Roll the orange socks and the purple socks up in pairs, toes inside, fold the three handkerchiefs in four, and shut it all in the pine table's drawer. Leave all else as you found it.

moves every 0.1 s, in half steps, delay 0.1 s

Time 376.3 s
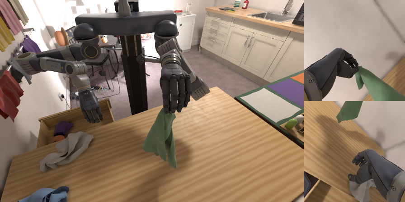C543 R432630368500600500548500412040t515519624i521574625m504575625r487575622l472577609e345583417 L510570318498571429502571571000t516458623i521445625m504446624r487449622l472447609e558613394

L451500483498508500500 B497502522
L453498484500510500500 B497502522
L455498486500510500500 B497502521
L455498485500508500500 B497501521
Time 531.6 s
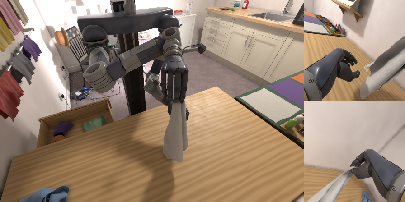C543 R520573331498581441496441419000t515542623i521555625m504554624r488550621l473552609e450573364 L530631357508542410400509496025t515473624i521433625m504433625r487432622l473430610e498646473

L501498503
hold
hold
hold
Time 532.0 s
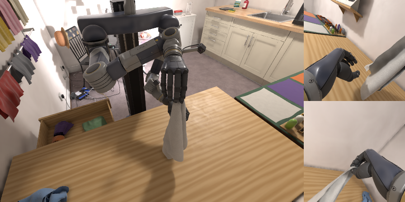C543 R520573331498581441496441419000t515542623i521555625m504554624r488550621l473552609e450573364 L530631357507542410400509496025t515473624i521433625m504433625r487432622l473430610e498646473

hold
hold
hold
hold
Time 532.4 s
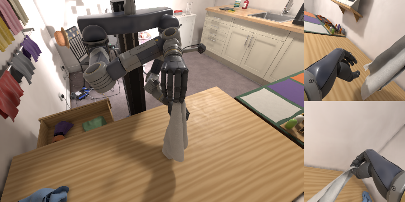C543 R520573331498581441496441419000t515542623i521555625m504554624r488550621l473552609e450573364 L530631357507542410400509496025t515473624i521433625m504433625r487432622l473430610e498646473

hold
hold
hold
hold
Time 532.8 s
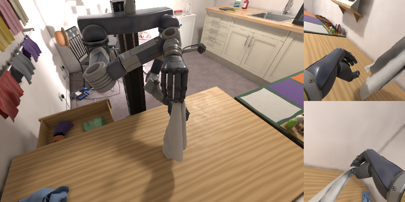C543 R520573331498581441496441419000t515542623i521555625m504554624r488550621l473552609e450573364 L530631357507542410400509496025t515473624i521433625m504433625r487432622l473430610e498646473

hold
hold
hold
hold
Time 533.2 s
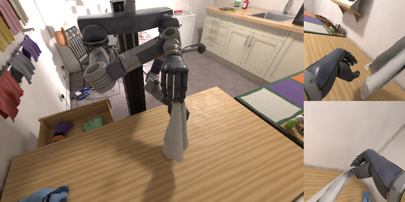C543 R520573331498581441496441419000t515542623i521555625m504554624r488550621l473552609e450573364 L530631357507542410400509496025t515473624i521433625m504433625r487432622l473430610e498646473

hold
hold
hold
hold
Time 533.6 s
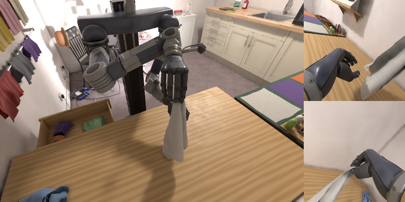C543 R520573331498581441496441419000t515542623i521555625m504554624r488550621l473552609e450573364 L530631357507542410400509496025t515473624i521433625m504433625r487432622l473430610e498646473

hold
hold
hold
L498500488t500502500i500498500m500498500r500498500l500499500
L498502475t500503500i500497500m500497500r500497500l500497500
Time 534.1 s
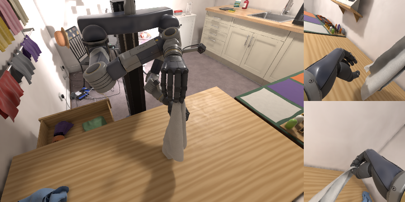C543 R520573331498581441496441419000t515542623i521555625m504554624r488550621l473552609e450573364 L530631357507542410400509496025t515473624i521433625m504433625r487432622l473430610e498646473

L496502468
L496502468t501504500i500497500m500497500r500497500l500497500
L499502467
L505502469e467480470
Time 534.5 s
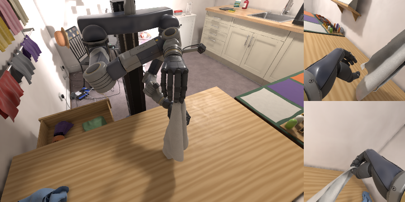C543 R520573331498581441496441419000t515542623i521555625m504554624r488550621l473552609e450573364 L529631350508543410400509496032t515476624i521430625m504430625r487429622l473427610e493643468

L510500472e469478471
L512500472e474478469
L515500471e475476467
L515502471e479478467
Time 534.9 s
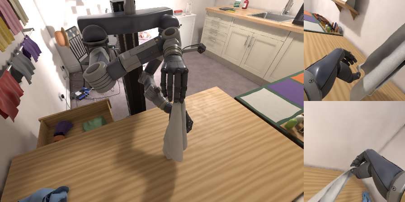C543 R520573331498581441496441419000t515542623i521555625m504554624r488550621l473552609e450573364 L531632343507543410400509496035t515479624i521429625m504428625r487428622l473426610e487639461

L514500473e483478469
L511500479e481476472
L507500490e487484484
L501498498
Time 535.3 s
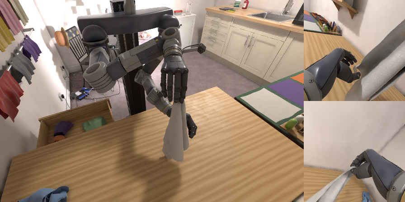C543 R520573331498581441496441419000t515542623i521555625m504554624r488550621l473552609e450573364 L534632337507543410400509496035t515479624i521429625m504428625r487428622l473426610e482634455

hold
Lt500499500r500502500l500502500
Lt500495500i500503500m500501500
Lt500498500i500502500m500502500
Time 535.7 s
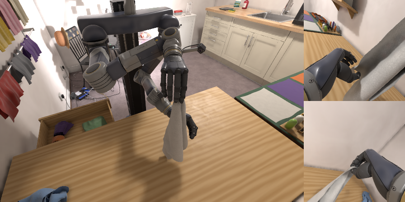C543 R520573331498581441496441419000t515542623i521555625m504554624r488550621l473552609e450573364 L534632336507542410400509496035t515478624i521429625m504428625r487428622l472426610e481633454

Lt500496500i500502500
Li500502500m500503500r500502500l500502500
Lm500501500
Lt500493498i500505499m500502499
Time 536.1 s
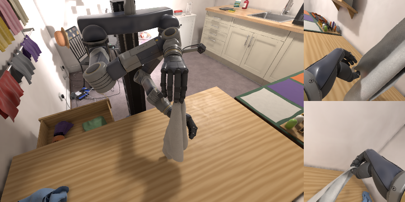C543 R520573331498581441496441419000t515542623i521555625m504554624r488550621l473552609e450573364 L534632336507542410400509496028t515474624i521431625m504430625r487430622l472428610e481633454

Lt500499500i500501500m500501500
Lt500496499i500502499r500503500l500503500
Lt500503501i500499500m500499500
Lt500498500i500502500m500501500
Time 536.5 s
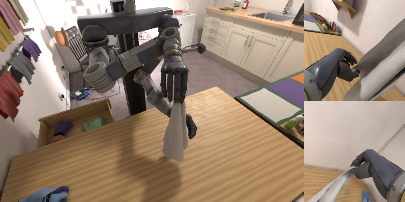C543 R520573331498581441496441419000t515542623i521555625m504554624r488550621l473552609e450573364 L534632336507542410400509496023t515471624i521434625m504432625r487432622l472430610e481633454

Lt500494499i500504500r500504500l500504500
Lt501491498i500505499m500503500
Lt500502500i500499500m499500500r500502500l500502500
Lt500500501i499500500m500501500l500499500
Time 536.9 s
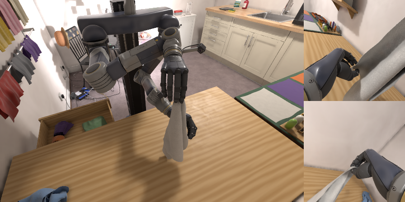C543 R520573331498581441496441419000t515542623i521555625m504554624r488550621l473552609e450573364 L534632336507542410400509496015t516466623i521438625m504433625r487437622l472435610e481633454

L501500503t499504502i500499501m500503500r500499500
Lt500501500i500499500m500501500
Lt500495499i500503500m500502500r500504500l500504500
Lt500499500i500499500m500499500r500503500
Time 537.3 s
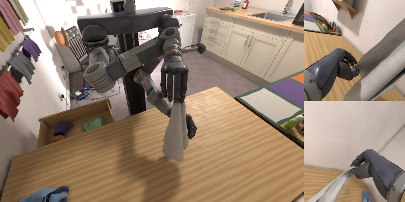C543 R520573331498581441496441419000t515542623i521555625m504554624r488550621l473552609e450573364 L534632336507542410400509496017t515468624i521437625m504435625r487436622l472434610e482633454

Lt500496500i500502500m500501500r500503500
Lt500493498i500503499m500502499
Lt501491497i500505499m500503499r500501500
Li500504499m500503499r500502500l500501500
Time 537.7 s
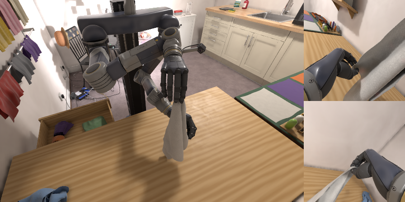C543 R520573331498581441496441419000t515542623i521555625m504554624r488550621l473552609e450573364 L534632336507542410400509496009t516462623i521440624m504437625r487440622l472438610e482633454

hold
L501498503
hold
Li500501500l500501500
Lt500499500
Lm500501500
Lr500501500
Li500501500
Lt500498500l501501500
Lm500501500
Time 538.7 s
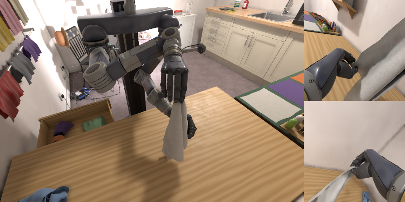C543 R520573331498581441496441419000t515542623i521555625m504554624r488550621l473552609e450573364 L534632336507542410400509496001t516457621i521443624m504440624r487443622l472440610e482633454

Li500502499r500501500
Lm500501500l500501500
Lt500498499i500503499m500501500r500501500
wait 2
R494500513502496501500 L495496522
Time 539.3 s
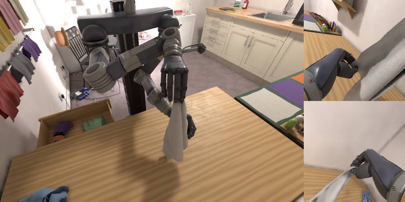C543 R520573331498581441496441419000t515542623i521555625m504554624r488550621l473552609e450573364 L534632336507542410400509496000t516457621i521443624m504441624r487444622l473442610e482633454

R489500526502490501500 L489496541498502499500
R484500532500486500500 L486494553
R483500534500486500500 L486494557500502500500
R484502532502486501500 L484496556
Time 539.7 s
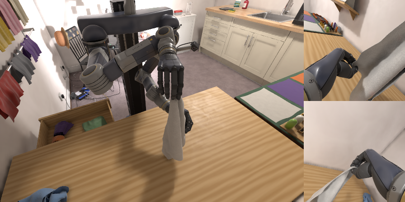C543 R517573336502581441503441419000t515542623i521555625m504554624r488550621l473552609e447574363 L532632345507542409400509497000t516457621i521443624m504441624r487444622l473442610e482636462

R484502532502486501500 L488496554500502500500
R485502530502486501500 L494494545
R488502528502488501500 L501494538502504501500
R490502524502488501500 L511494531504516500500
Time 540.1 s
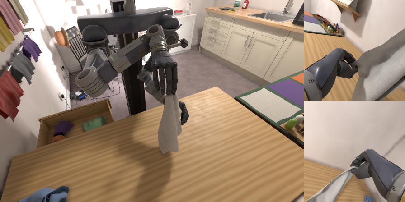C543 R514574342508582443512442419000t515542623i521555625m504554624r488550621l473552609e442576362 L530631356505542409400509499000t516457621i521443624m504441624r487444622l473442610e485639473

R493502521502488501500 L519492526506528496500e554530526
R498504521502488501500 L529490523507534494500
R498504519502490501500 L537488525507536494500
R499504517502490501500 L539488526507536494500
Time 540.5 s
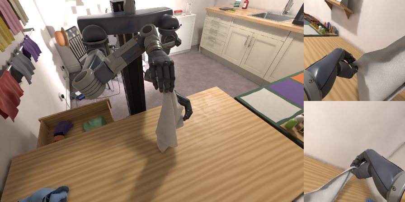C543 R513575347513583445519444420000t515542623i521555625m504554624r488550621l473552609e439579362 L534629361488546412403511520000t516457621i521443624m504441624r487444622l473442610e496645479

R501502518502488501500 L539488526507536494500
R501502518502488501500e487502499 L540486524508536497500
R498504519502488501500t501507498 L538482523506536496500
R497506516504488502500 L536482522507534494500
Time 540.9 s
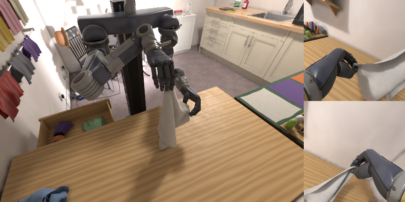C543 R514576350517583447526445421000t515542623i521555625m504554624r488550621l473552609e437580361 L543626366467552421412514546000t516457621i521443624m504441624r487444622l473442610e521651481

R497506516504490500500m500499500 L531482520507536494500
R497506516503490499500r500499500l500499500 L523482517506536496500
R495506515502488501500m500498499 L517480516507532494500
R490508513502490501500t501507497i500493497 L504476515507522483500
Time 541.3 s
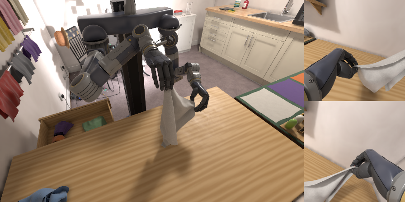C543 R514577353521585451533447422000t515543623i521555626m504554625r488550621l472552609e435582361 L549623370450557435428514567000t516457621i521443624m504441624r487444622l473442610e543649482

R484510513503494499500 L496472514505512474500
R478514510503496497500 L493466512505506469500
R475516507505494498500 L494462513505506467500
R472518505504494500500t501507498i499493498 L494458515505506467500
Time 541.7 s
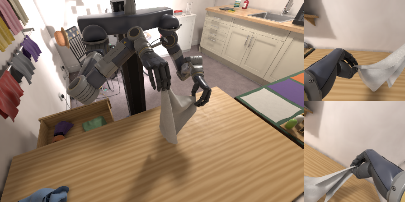C543 R510580356524585454537448423000t515543623i521555625m504553624r488549621l472551609e431586361 L549617373458569442438525574000t516457621i521443624m504441624r487444622l473442610e558643481

R468520504503494499500 L494456515505506467500
R466520503503496499500e454526506 L491454516505506467500
R464520502504496500500e450524509 L491452516505504469500e568444464
R462522503504494500500e449530513 L489454515505504469500e565438461
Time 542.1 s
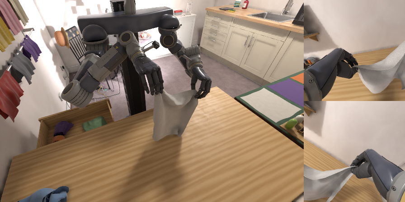C543 R504585356527586457540450423000t515543623i521555626m504553624r488549621l472551609e422591363 L549608377474580446449536578000t516457621i521443624m504441624r487444622l473442610e572634475

R462522501503494497500e445536517 L490454513505506467500
R465520500503494497500 L492456514505506467500
R467520501504494500500 L492458514505506467500
R471518503504496500500 L493462512505506467500
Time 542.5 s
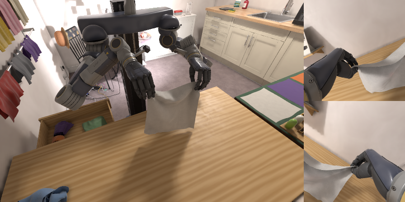C543 R496590356530587461543452423000t515543623i521555626m504553624r488549621l472551609e411598366 L548598380492586450462544581000t516457621i521443624m504441624r487444622l473442610e585620467

R475514502503496499500 L493468512506504470500
R484508502 L494482508503502482500
R495502502500498500500 L497494503
hold
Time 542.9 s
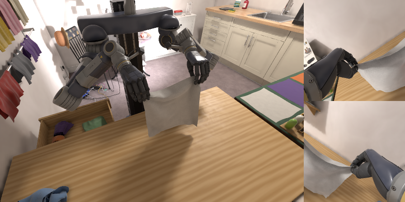C543 R492593357531588464544453424000t515543623i521555626m504553624r488549621l472551609e404604370 L547593381507588453472547584000t516457621i521443624m504441624r487444622l473442610e591608459

hold
hold
hold
hold
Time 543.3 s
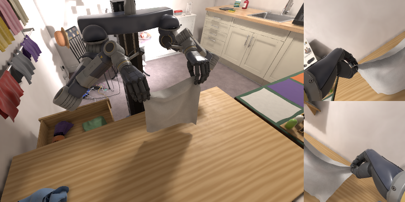C543 R492593357531588464544453424000t515543623i521555626m504553624r488549621l472551609e404604370 L547593381506588453472547584000t516457621i521443624m504441624r487444622l473442610e591608459

hold
hold
hold
hold
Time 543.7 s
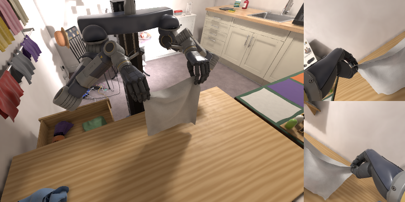C543 R492593357531588464544453424000t515543623i521555626m504553624r488549621l472551609e404604370 L547593381506588453472547584000t516457621i521443624m504441624r487444622l473442610e591608459

hold
hold
hold
hold
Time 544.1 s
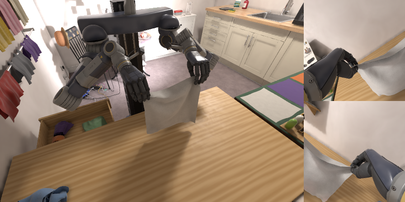C543 R492593357531588464544453424000t515543623i521555626m504553624r488549621l472551609e404604370 L547593381506588453472547584000t516457621i521443624m504441624r487444622l473442610e591608459

hold
hold
hold
hold
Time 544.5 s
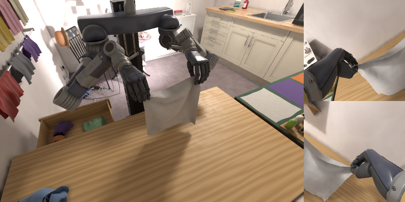C543 R492593357531588464544453424000t515543623i521555626m504553624r488549621l472551609e404604370 L547593381506588453472547584000t516457621i521443624m504441624r487444622l473442610e591608459

hold
hold
hold
hold
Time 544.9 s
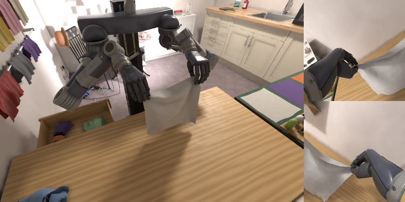C543 R492593357531588464544453424000t515543623i521555626m504553624r488549621l472551609e404604370 L547593381506588453472547584000t516457621i521443624m504441624r487444622l473442610e591608459

hold
hold
hold
R500508496499502502500 L500508496502500496500
R502516490498502506500 L502516490502498494500
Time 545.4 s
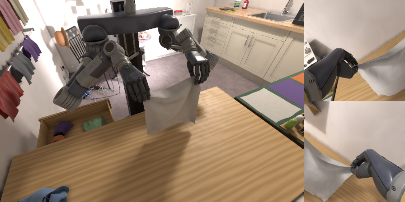C543 R492593357531588464544453424000t515543623i521555626m504553624r488549621l472551609e404604370 L547593381506588453472547584000t516457621i521443624m504441624r487444622l473442610e591608459

R504520486496504505500 L504520486502496494500
R505522485496504505500 L505522485501496494500
R505524483496504505500 L507522483501496494500
R508524482498504506500 L508524482502496494500e500502500
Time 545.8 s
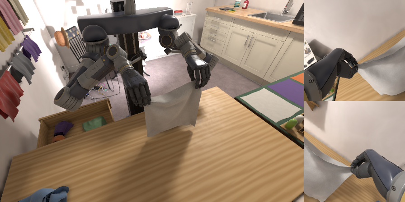C543 R493597353527588461544453424000t515543623i521555626m504553624r488549621l472551609e404605371 L549597378511588454472547584000t516457621i521443624m504441624r487444622l473442610e590610459

R510524478498502504500 L510524478502498496500
R512524472e493508506 L512524472
R514526467e492508508 L516526468
R518528464 L518528464
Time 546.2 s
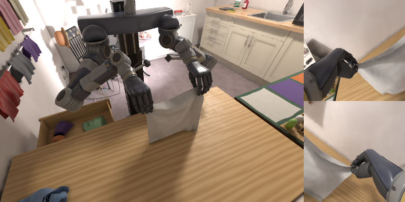C543 R495603348523588459544453423000t515543623i521555626m504553624r488549621l472551609e404607372 L551603373514588455472547584000t516457621i521443624m504441624r487444622l473442610e589611459

R519528460 L519528460
R519528456 L519528456
R519530456 L519528456
R521528457e506506501 L519530456e496504494
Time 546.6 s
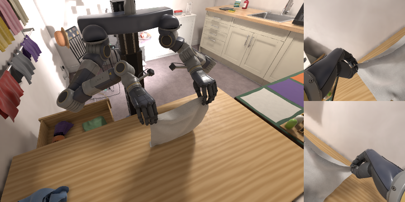C543 R499609338523588460544453423000t515543623i521555626m504553624r488549621l472551609e404610374 L555610363514588455472547584000t516457621i521443624m504441624r487444622l473442610e587615460

R520528459e507502499 L518530458
R517528460 L519528460
R517530461 L518530462
R516530463 L518530462
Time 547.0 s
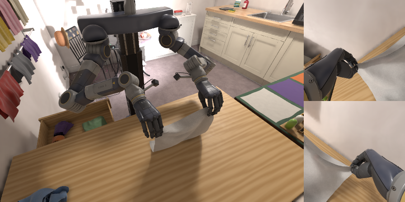C543 R504616328523588460544453423000t515543623i521555626m504553624r488549621l472551609e406611374 L560616354514588455472547584000t516457621i521443624m504441624r487444622l473442610e586616458

R518530464 L516530463
R518530462 L516530463
R517530461e515502496 L518530464
R516530463e515500496 L518530464
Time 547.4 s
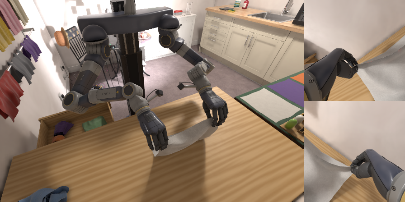C543 R508623320523588460544453423000t515543623i521555626m504553624r488549621l472551609e409613374 L564624345514588455472547584000t516457621i521443624m504441624r487444622l473442610e584617456

R515530465e517502496 L518530464
R516530468e519502497 L515530465
R516528468 L514528467
R515526470 L513526469
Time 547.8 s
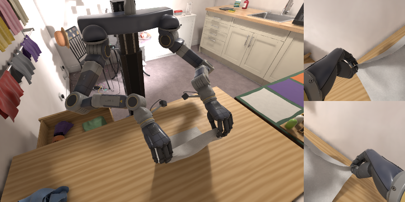C543 R511630311524588460544453423000t515543623i521555626m504553624r488549621l472551609e412613373 L568631336514588455472547584000t516457621i521443624m504441624r487444622l473442610e582618452

R513524471 L515524471e497494481
R511522474 L512520477
R505512485 L506510487
L501502498
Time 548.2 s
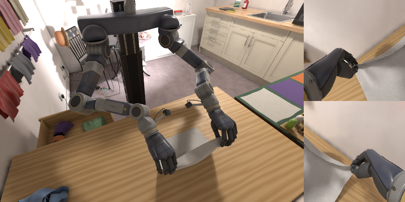C543 R515636304523588460544453423000t515543623i521555626m504553624r488549621l472551609e417614372 L571636329514588455472547584000t516457621i521443624m504441624r487444622l473442610e581617449

hold
L499498502
R499498502
hold
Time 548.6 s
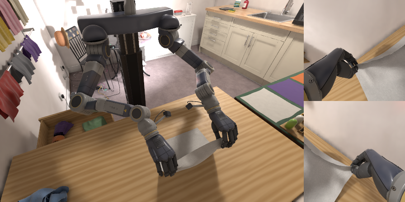C543 R515637304524588459544453424000t515543623i521555626m504553624r488549621l472551609e417614372 L571637329514588455472547584000t516457621i521443624m504441624r487444622l473442610e581617448

hold
R498498504 L498498504
R496498514 L497498512
R492500523 L496500520
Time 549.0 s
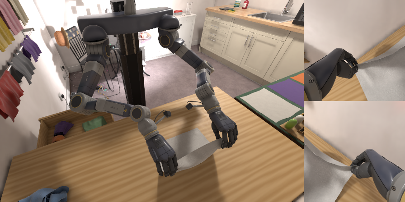C543 R515637304524588459544453424000t515543623i521555626m504553624r488549621l472551609e417614372 L571637329514588455472547584000t516457621i521443624m504441624r487444622l473442610e581617448

R491502531 L495502526
R492504534 L494502530
R492504534e488508508 L492504529
R489504535 L494504530
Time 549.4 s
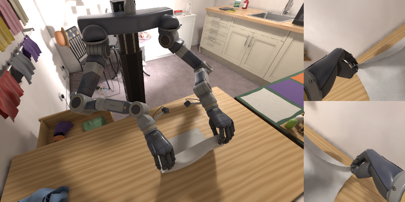C543 R513637310524588459544453424000t515543623i521555626m504553624r488549621l472551609e415617375 L570637335514588455472547584000t516457621i521443624m504441624r487444622l473442610e581620453

R489506535 L493508532
R489510535 L490510533
R489516536 L489516535e496516529
R487520536 L489520536
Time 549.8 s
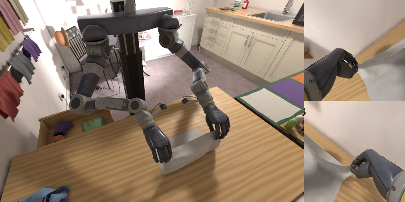C543 R511639318524588459544453424000t515543623i521555626m504553624r488549621l472551609e412620378 L568640341514588455472547584000t516457621i521443624m504441624r487444622l473442610e580624458

R488524538 L488522538
R487524536 L488524538
R487526536e488518523 L489526536
R488526534 L488526534
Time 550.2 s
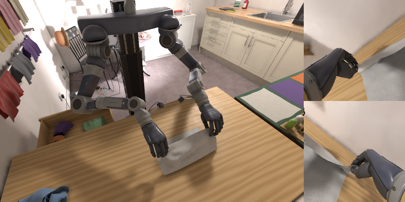C543 R509645326524588459544453424000t515543623i521555626m504553624r488549621l472551609e409626383 L566645349514588455472547584000t516457621i521443624m504441624r487444622l473442610e577629467

R488526532 L486526533
R488526532498502499500 L488526532
R488526532 L489526530498500499500e479518534
R487528529498504499500 L488526532e476518535
